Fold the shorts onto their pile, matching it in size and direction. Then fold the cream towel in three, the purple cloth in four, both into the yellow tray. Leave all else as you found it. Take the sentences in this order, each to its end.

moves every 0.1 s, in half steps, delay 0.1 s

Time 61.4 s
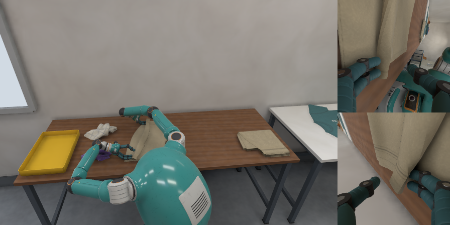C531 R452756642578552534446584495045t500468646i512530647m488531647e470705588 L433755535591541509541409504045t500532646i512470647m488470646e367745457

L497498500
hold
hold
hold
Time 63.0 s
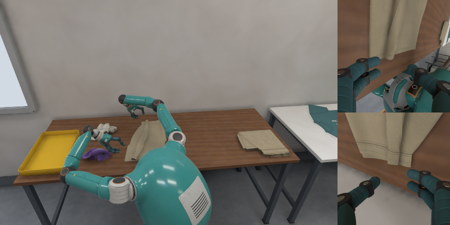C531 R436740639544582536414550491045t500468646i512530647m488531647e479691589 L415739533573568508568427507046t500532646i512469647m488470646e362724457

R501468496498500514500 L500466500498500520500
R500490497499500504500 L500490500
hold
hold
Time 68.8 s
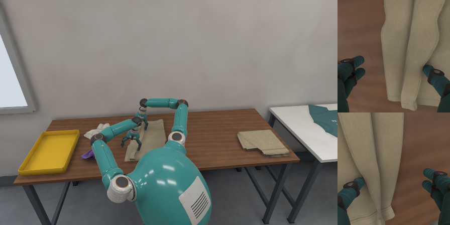C531 R435757618474597503404474511100t500440646i512558647m488558647e522695595 L428758554474597503596526490100t500560646i512442647m488442647e396697495

R490496502 L490496502
R489496500 L490494502
R489496500 L489494500
R490494502 L490494499
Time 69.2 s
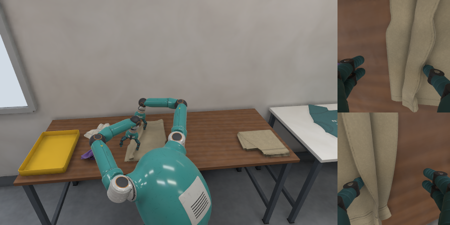C531 R433757618474597503404474511100t500440646i512558647m488558647e520694596 L426757554475597503596526490100t500560646i512442647m488442647e395697494

R490494502 L492494500
R492494500 L490494502
R492494500 L490494502
R492496500 L494496500
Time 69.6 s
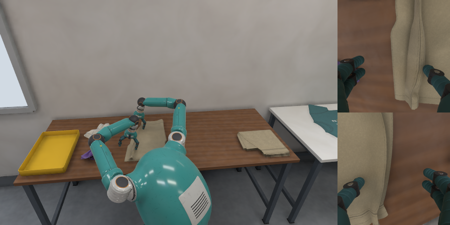C531 R431756618474597503404474511100t500440646i512558647m488558647e518694596 L424756555475597503596526490100t500560646i512442647m488442647e394696493

hold
R500500500 L500500500
hold
hold
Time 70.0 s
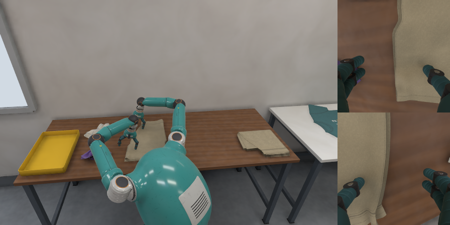C531 R430755618474597503404474511100t500440646i512558647m488558647e517694596 L423755555475597503596526490100t500560646i512442647m488442647e394696493

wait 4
R500480511500496500500t500510500i500492500m500493500 L496482496500494497500t500490500i500507500m500508500
R500462524500492500500t500514500i500489500m500489500 L491462495500490494500t500487500i500511500m500512500
R500458527500490500500i500489500m500489500 L488454492501488493500i500511500m500512500
R501464528500488500500i500489500m500489500 L488456489500488492500t500494500i500511500m500511500
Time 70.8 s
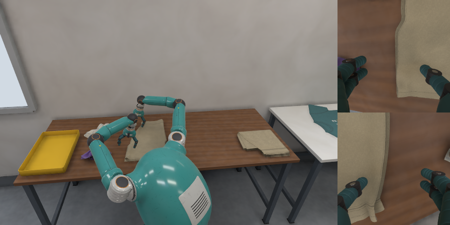C531 R430751621474597502404474508086t500449646i512551647m488552647e516694596 L423751554476597502597524493086t500552646i512448647m488449647e393694492

R503476530500490500500t500503500i500488500m500489500 L487460488500488492500t500497500i500504500m500505500
R506488529500490500500t500503500i500488500m500488500 L484464488501486490500t500496500i500505500m500504500
R514498532500492500500t500506500i500495500m500490500 L482466484501484490500t500503500i500502500e482482478
R524500536500494500500t500508500i500495500m500495500 L481468480501482490500t500494499i500510499m500510499
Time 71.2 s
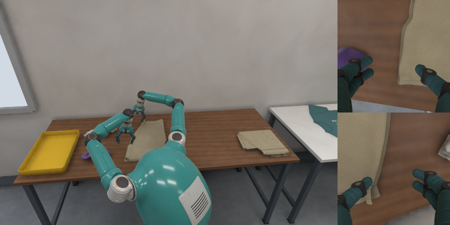C531 R431746627474597500403474500066t500455646i512538647m488538647e514693596 L420742552483599500598517503071t500545646i512457647m488458647e390691488

R534502540501494499500t500510500i500496500m500497500e513500498 L479470478502480491500t500497500i500502500m500501500
R539504541501494499500t500506499i500493499m500494499e513498498 L476470476502480491500t500496500
R538506538500494500500i500498500m500499500 L476472473501480490500i500497500
R540508537500494500500t500506499i500496499m500496499 L473474473501480490500
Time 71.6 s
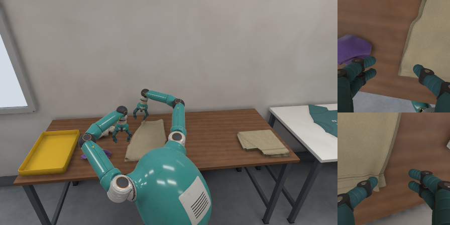C531 R437746635474597499403474495050t500465646i512532647m488532647e516694596 L415736547490599500598510517064t500542646i512461647m488461647e385688483

R535510532500494500500t500502500i500501500m500502500 L472476474501480490500
R527512524 L471478476501480490500
R515518516500496500500 L466482477502478491500
R505526510m500501500 L465484479501478496500
